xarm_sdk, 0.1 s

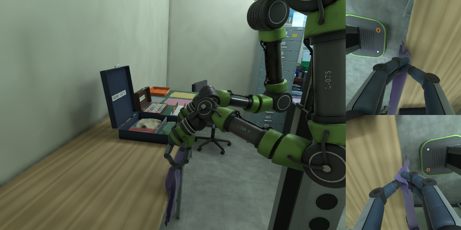R 374 -136 942, 12 -1 -99, -99 8 -12, 0, tips 0 -3 146, 12 3 146, -12 5 147. L 374 91 940, 12 1 -99, 99 9 13, 0, tips 0 2 142, 12 4 144, -12 -3 146. Base. Camera 291 768 1356, 14 -94 -31, -99 -16 5
right.set_servo_cartesian([374.1, -136.4, 941.7, -173.1, -0.1, -94.8])
right.set_gripper_position(0)
right.move_thumb(0.0, -3.4, 145.7)
right.move_index(11.5, 2.9, 146.0)
right.move_middle(-11.5, 5.4, 147.3)
left.set_servo_cartesian([374.4, 91.2, 940.4, 172.8, -0.1, 95.2])
left.set_gripper_position(0)
left.move_thumb(0.0, 2.4, 142.3)
left.move_index(11.5, 3.7, 143.9)
left.move_middle(-11.5, -2.8, 146.4)
base.move(0.0, 0.0, 0.0)

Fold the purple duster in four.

right.set_servo_cartesian([391.4, -138.9, 933.3, -173.6, 0.0, -94.9])
right.move_thumb(0.0, 27.8, 124.2)
right.move_index(11.5, -21.5, 131.6)
right.move_middle(-11.5, -20.2, 132.3)
left.set_servo_cartesian([391.7, 88.6, 932.0, 173.3, -0.2, 95.2])
left.move_thumb(0.0, -20.5, 126.8)
left.move_index(11.5, 21.4, 132.5)
left.move_middle(-11.5, 20.4, 132.3)
base.move(0.0, -0.2, 0.0)
